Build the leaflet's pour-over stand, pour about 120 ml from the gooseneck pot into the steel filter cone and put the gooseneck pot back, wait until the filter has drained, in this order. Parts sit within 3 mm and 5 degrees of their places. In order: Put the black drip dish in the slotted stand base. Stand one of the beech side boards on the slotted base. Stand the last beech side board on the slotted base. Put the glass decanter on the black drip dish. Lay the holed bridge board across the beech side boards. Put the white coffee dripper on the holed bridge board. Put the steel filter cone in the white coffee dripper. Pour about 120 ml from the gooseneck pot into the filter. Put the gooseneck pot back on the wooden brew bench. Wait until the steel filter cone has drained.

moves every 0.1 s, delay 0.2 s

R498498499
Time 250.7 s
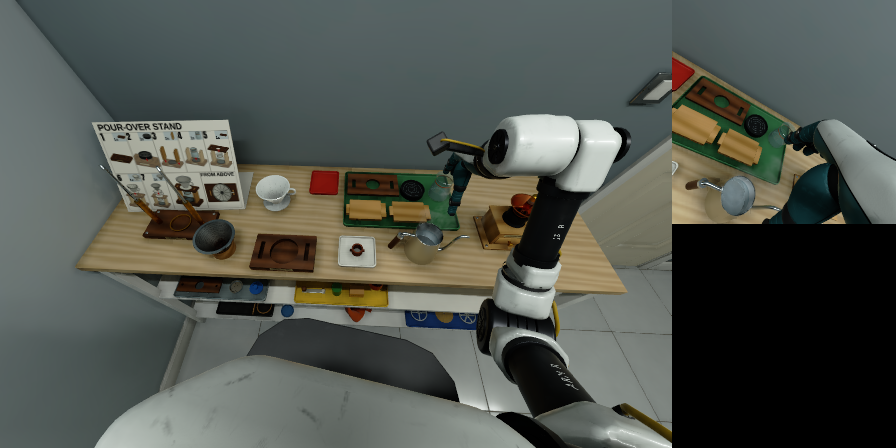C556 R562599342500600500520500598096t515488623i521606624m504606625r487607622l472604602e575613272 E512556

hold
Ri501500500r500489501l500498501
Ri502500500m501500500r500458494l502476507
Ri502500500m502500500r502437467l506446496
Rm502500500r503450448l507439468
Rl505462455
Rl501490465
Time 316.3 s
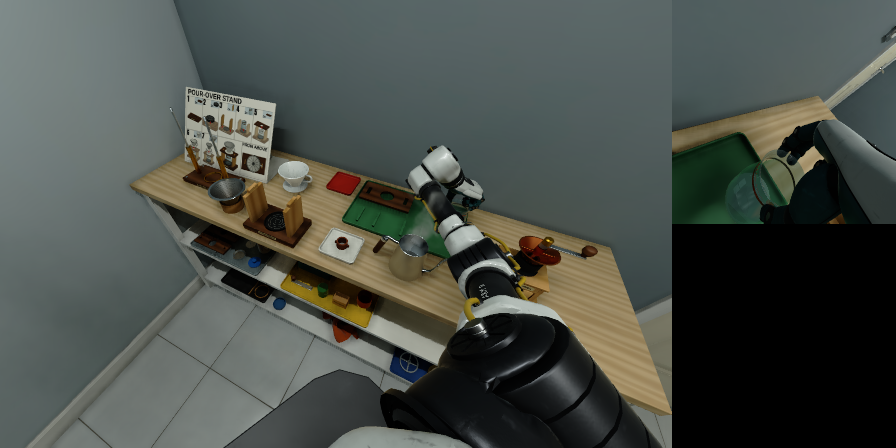C547 R604634400514599501599486508054t515512625i524582625m506580625r490540561l479539555e572598316 E465544

Rr500501497l500501498
hold
R500495498
R499488498
R496478499r500501499l500501499
R491468500500498500500
R478466503499496501500
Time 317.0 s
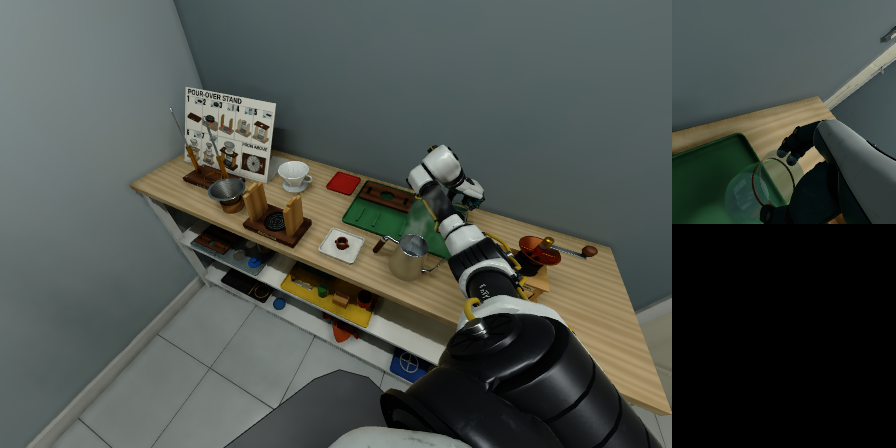C547 R604633400514599501599486508054t515512625i524581625m506580626r490541557l479540552e573597316 E465544

R462471506498493503500i499497500r499502499
R449480509497491504500
R445485509497490503500
R442485509497489503500
R443484508498489503500
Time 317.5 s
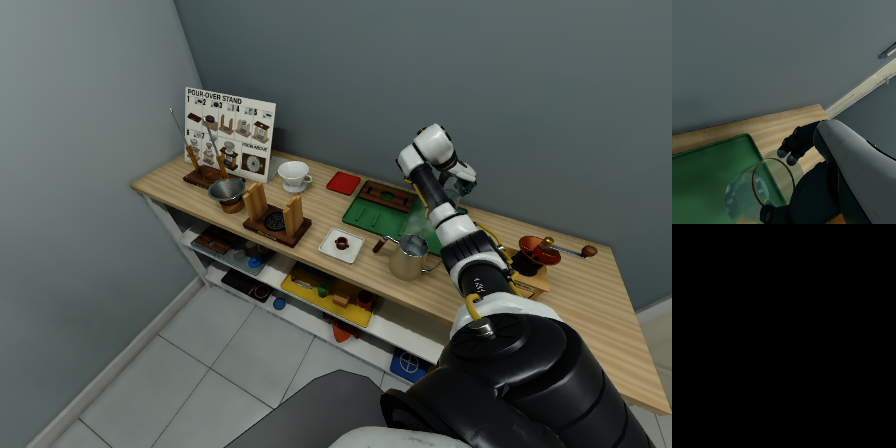C547 R590620403511599500598489517054t515512625i524582625m506580626r490543556l478541551e567596320 E465544

R444483507498489503500
R444483506498490503500
R443483505498490503500
R442482504499489502500
R443482503500489502500
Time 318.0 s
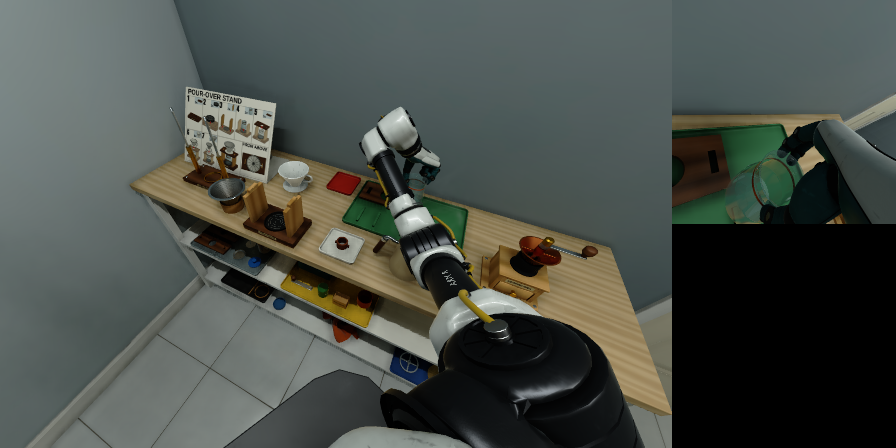C547 R565614407507600497594495533054t515512625i523582626m506580626r489543556l478541551e547597325 E465544

R444482502500489502500
R444482501500489501500
R443482500500489501500
R442482499501489501500
R443482498501489501500
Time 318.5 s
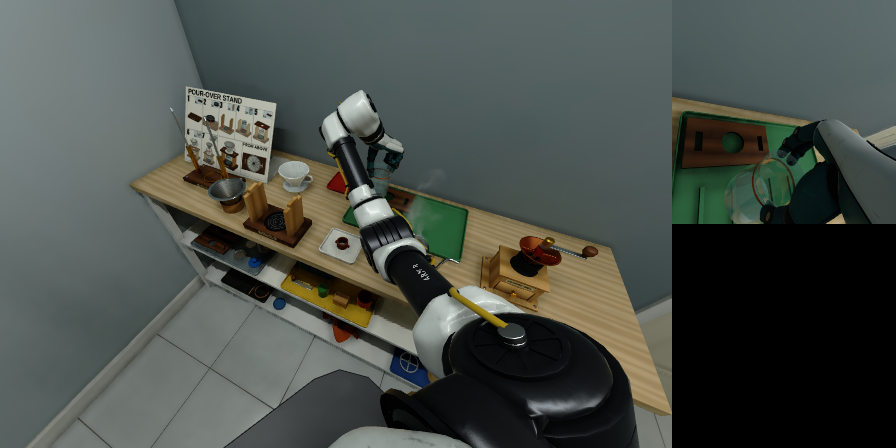C547 R534605409504600497586498552054t515512625i523582626m506580626r489543556l478541551e526594327 E465544

R443483496501489500500
R443482494502488500500
R443482492502488500500
R443482490502488500500
R444482488503488500500
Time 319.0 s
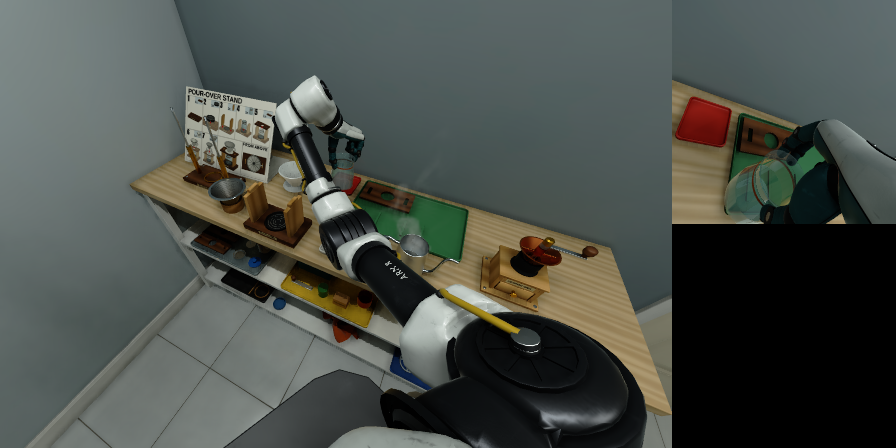C547 R505597408504600499574498567054t515512625i523582626m506580626r489543556l478541551e507589325 E465544

R445482486504488499500
R445482484504488499500
R445480482504488499500
R447485480504488498500
R448495478505488498500
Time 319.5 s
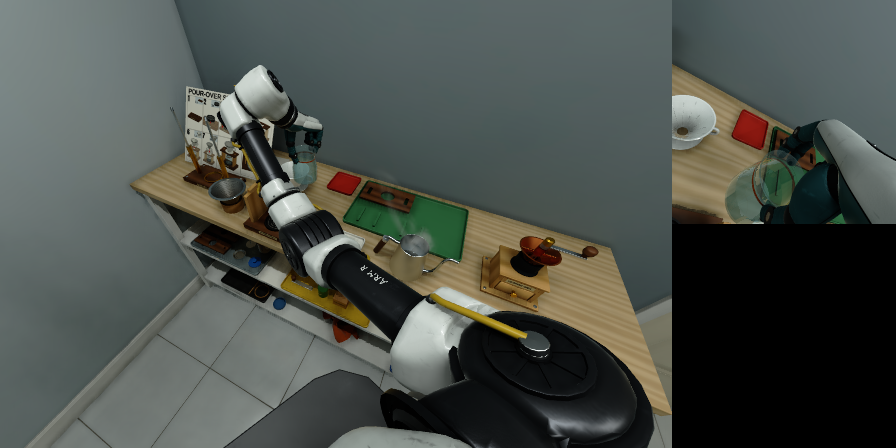C547 R478589402505600505558493581054t515512625i523582626m506580626r489543556l478541551e491584318 E465544

R458514481504490498500
R474535488503494499500
R489551494501497500500
R498557498t499512499i500497500
R500556498
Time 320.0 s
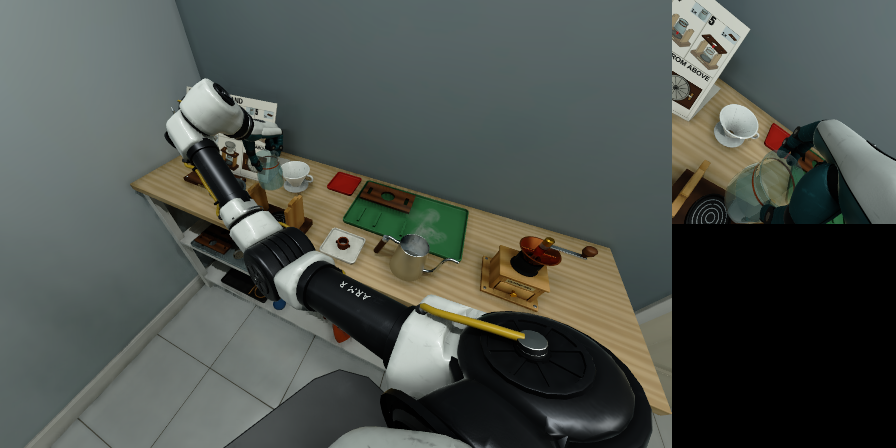C547 R457590395507599512543486589054t515512625i523582626m506580626r489543556l478541551e481586307 E465544

R500552498
R500541498
R500529499
R500515499
R500505499
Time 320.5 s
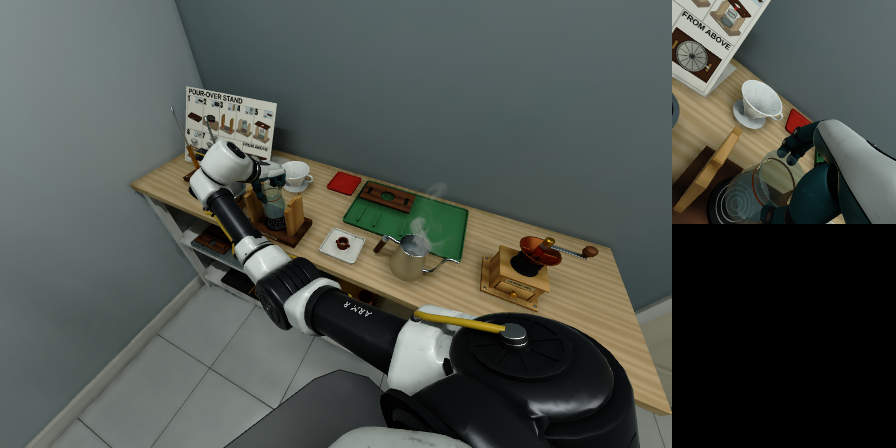C547 R455619394506599512542486590054t515512625i524581626m506580626r489543556l478541551e485598302 E465544

hold
hold
hold
R501500499
R501503499499500500500
R501506499
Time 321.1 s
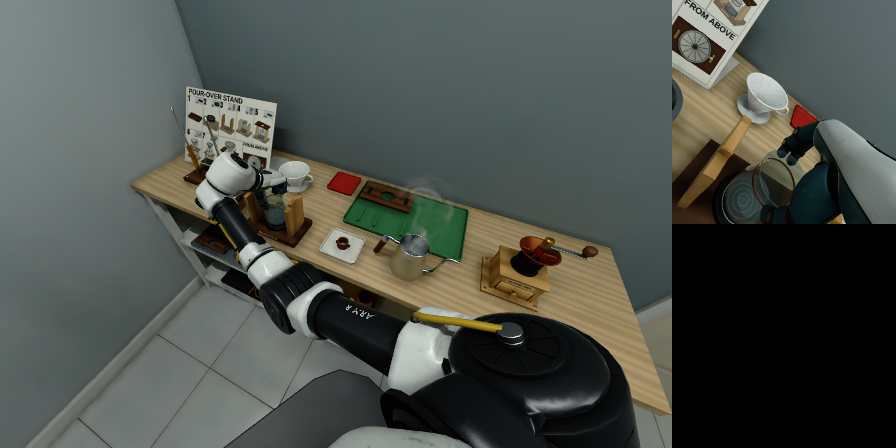C547 R455624394506599513542486590054t515512625i524581626m506580626r489543556l478541551e486600301 E465544

R500506499
R500506499
R500505498
R500502498
hold
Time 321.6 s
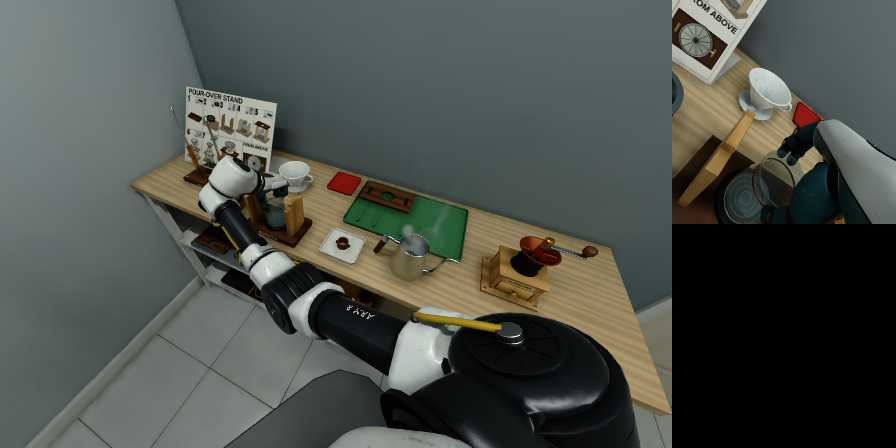C547 R455627395506599512542487590054t515512625i524581626m506580626r489543556l478541551e486600301 E465544

hold
R500498499t500509499m500494499
Rt500503500i500499500m500498500
Rt500499500i500501500m500501500
Rt500497500i500504500m500503500
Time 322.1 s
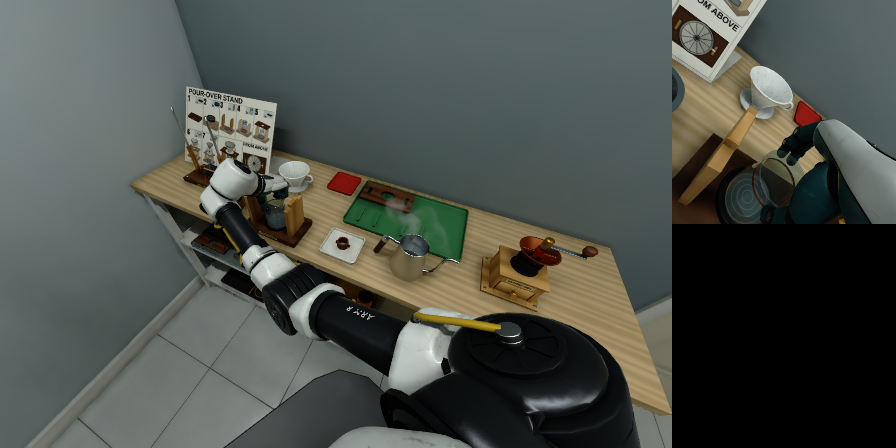C547 R455629394506599512542487590054t515512625i524581626m506580626r489543556l478541551e486601301 E465544

Rt500495500i500506500m500505500
Rt500490500i500510500m500513500r500498504l500500503
Rt500493500i500507500m500510500r500499503l500499503
Rm500505500r500498507l501498506
Rr500500504l501499503
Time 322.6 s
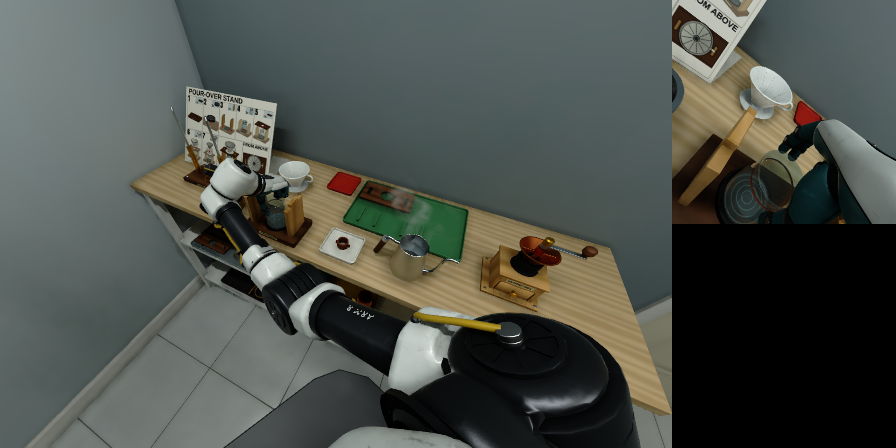C547 R455628395506599512542487590072t515503625i524590626m506590626r490542558l478541553e486600301 E465544

Rm500499500r500500504l500500503
Rr500500502l500500502
Rm500500499r500500502
hold
Rr500499501l501500501
R499495498
R499489498r500499501
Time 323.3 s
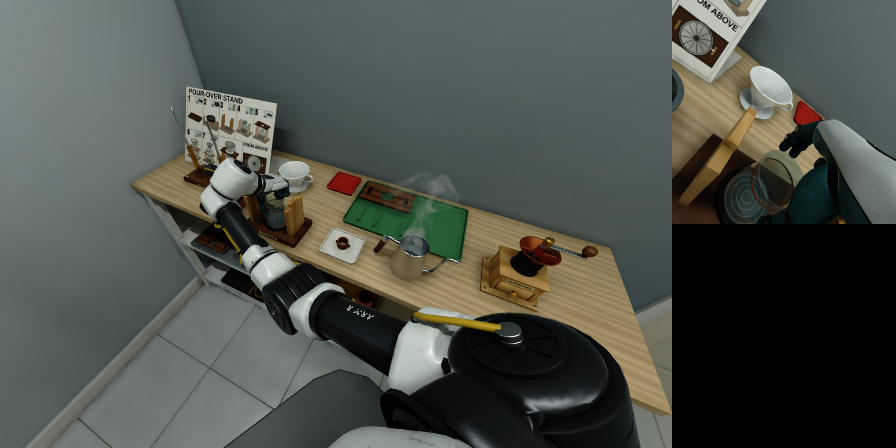C547 R456629395506599512542487590076t515501625i524592626m506592625r490541564l478540558e486600301 E465544

R500481499
R501474499
R506471500t500511500i500489500m500488500
R514471503
R527475507499500500500t500510500i500490500m500488500
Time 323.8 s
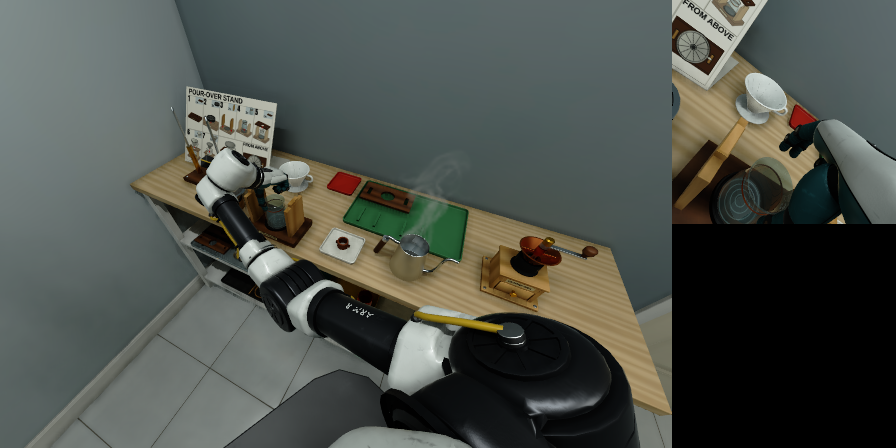C547 R456621395506599512542487590075t515502625i524592626m506592625r490540566l479540559e486599302 E465544

R540476511498500501500t500509500i500494500m500495500
R550477514t500508500i500495500m500495500
R553479515499500501500t500502500i500495500m500496500
R553482515498500501500i500499500m500499500
R554486516t500504499i500496499m500498499
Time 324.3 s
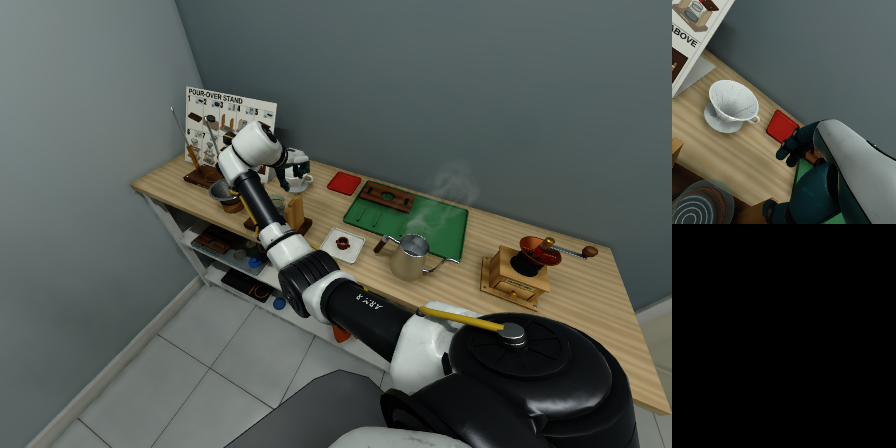C547 R473610400505599510542489590044t515518625i524577626m506577625r490540566l479540559e492599308 E465544

R555490516498500500500t500503500i500499500m500499500
R556495515t500504500i500497500m500498500
R555497515499500501500t500499500i500501500m500501501
R556499516498500501500t500499500m500500501
R555504516t500499500i500501500
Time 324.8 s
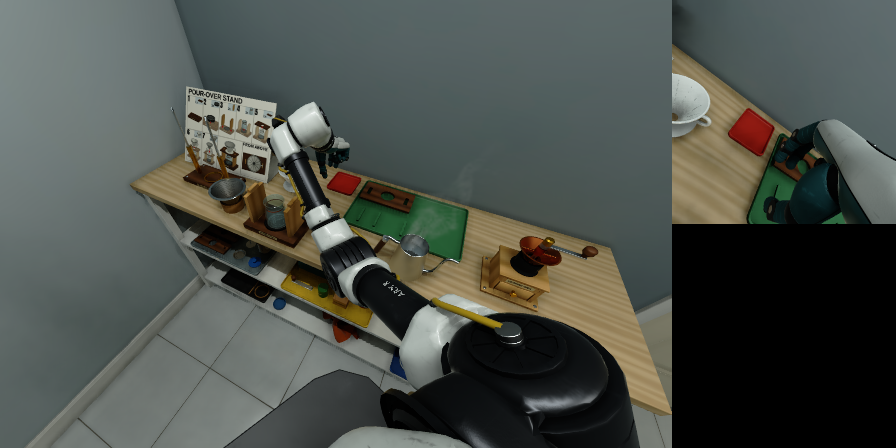C547 R500605409504600507542492591039t515520625i524573626m506574625r490540566l479540559e510601318 E465544

R552513515498500501500m500499500
R547525513
R542532512499500501500
R539540510499500500500
R538541510499501501500
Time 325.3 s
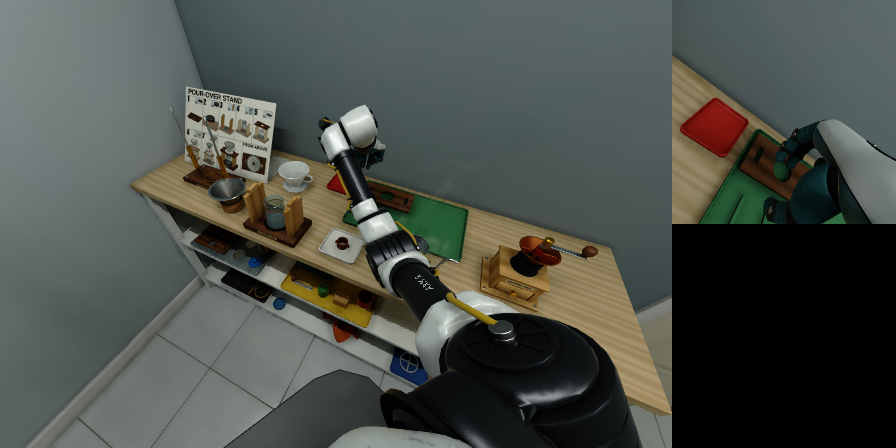C547 R523611416502600504542496591040t515519624i524575625m506574626r490540566l479540559e532601323 E465544

R536541509499500501500
R534537509499500501500
R527530507
R519520505
R510510502500500500500
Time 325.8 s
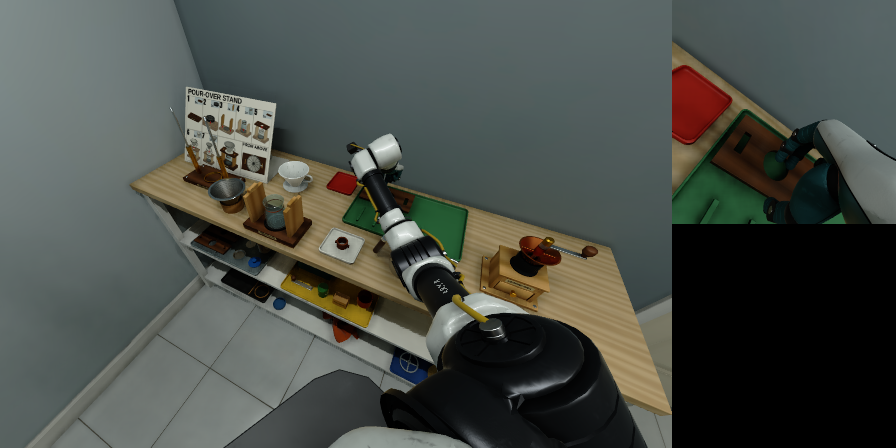C547 R543633422500600500542500591040t515519624i524574625m506574626r490540566l479540559e545603321 E465544

R504502500
hold
R500498498
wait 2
R500501498
R501506498
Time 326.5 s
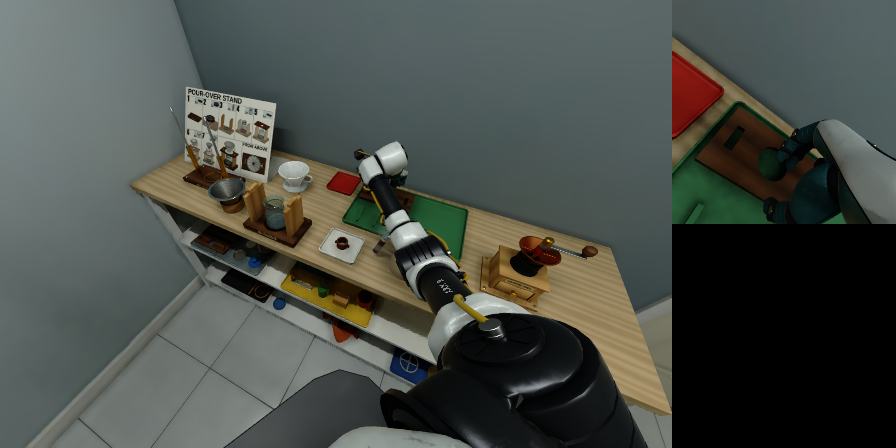C547 R548638424500600500542500591040t515519624i524574625m506574626r490540566l479540559e547603321 E465544

R502514498
R502519498
R501520498
R500517498
R500512498
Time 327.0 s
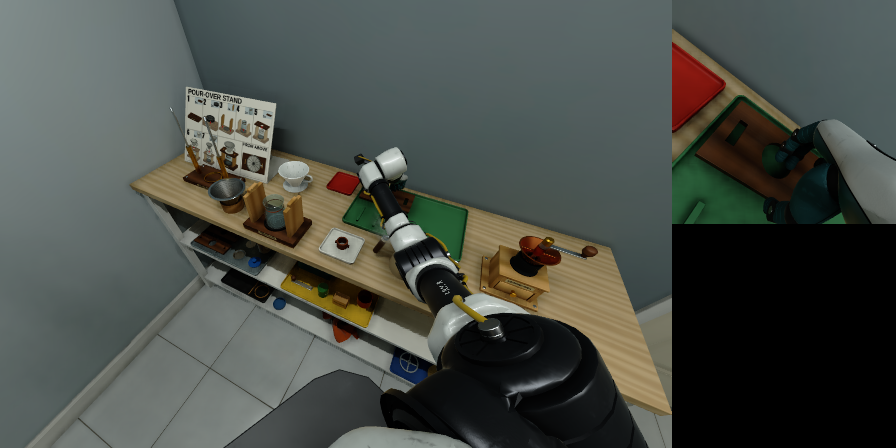C547 R548644424500600500542500591040t515519624i524574625m506574626r490540566l479540559e547604321 E465544

R500508498
R499503499
R499500499
hold
R500498498t500506500i500494500m500493500
